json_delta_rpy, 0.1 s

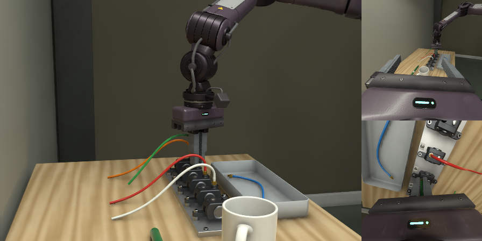R 543 -216 68, 0 0 -100, 94 33 0, 7. L 501 337 318, 35 -93 -7, -93 -34 -16, 110. Base. Camera 844 664 333, -28 -94 -19, -96 28 1

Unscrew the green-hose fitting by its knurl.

{"right": {"rotation": {"roll": 0.2, "pitch": 0.0, "yaw": 2.4}, "grip": 0.40}}
